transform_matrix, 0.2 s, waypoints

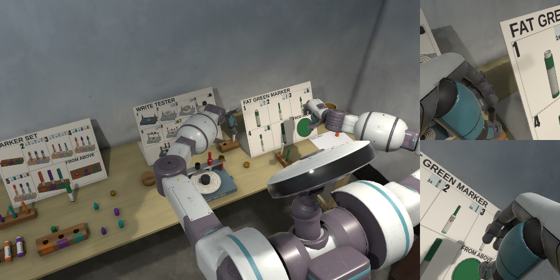R 729 -549 240, 42 -22 -88, 86 -20 46, 31, tips 21 33 153, 34 84 155, 9 83 154. L 919 -246 136, -14 -44 -89, -96 29 0, 28, tips 21 -34 153, 33 -82 154, 9 -82 154. Base. Camera -268 465 1309, 66 -32 -67, -43 -90 1
right matrix: 0.277 0.863 0.422 0.729 0.955 -0.199 -0.219 -0.549 -0.105 0.464 -0.880 0.240; gripper: 0.031; thumb: 0.021 0.033 0.153; index: 0.034 0.084 0.155; middle: 0.009 0.083 0.154
left matrix: -0.260 -0.956 -0.138 0.919 -0.849 0.294 -0.439 -0.246 0.460 0.003 -0.888 0.136; gripper: 0.028; thumb: 0.021 -0.034 0.153; index: 0.033 -0.082 0.154; middle: 0.009 -0.082 0.154
base: 0.000 0.000 0.000

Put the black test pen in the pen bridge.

right matrix: 0.275 0.863 0.423 0.729 0.956 -0.198 -0.216 -0.549 -0.103 0.464 -0.880 0.241; thumb: 0.021 0.032 0.154; index: 0.034 0.083 0.154; middle: 0.009 0.084 0.154
left matrix: -0.260 -0.956 -0.134 0.919 -0.849 0.293 -0.440 -0.246 0.460 -0.001 -0.888 0.126; thumb: 0.022 -0.034 0.153
